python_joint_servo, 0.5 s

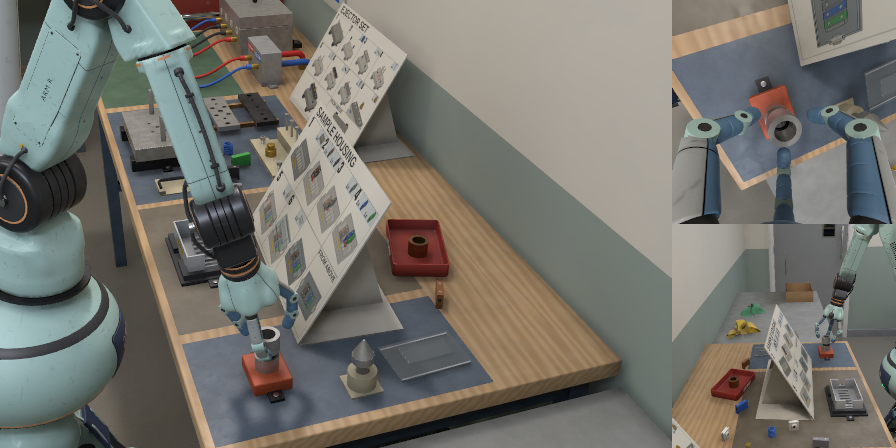R joints 39 16 137 52 24 -45, 308 -177 941, 26 13 -96, 73 -68 10, 60, tips 0 -38 147, 33 19 147, -33 19 146. Torso joints 300. Base. Camera 120 -1218 1784, 23 82 -52, 97 -25 3
arm.servo_j([0.685, 0.271, 2.392, 0.908, 0.422, -0.781])
arm.gripper.move(0.060)
arm.move_thumb(0.000, -0.038, 0.147)
arm.move_index(0.033, 0.019, 0.147)
arm.move_middle(-0.033, 0.019, 0.146)
torso.move(0.300)
base.move(0.000, 0.000, 0.000)

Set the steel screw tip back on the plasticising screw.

arm.servo_j([0.646, 0.175, 2.253, 0.498, 0.582, -0.748])
arm.move_index(0.033, 0.019, 0.146)
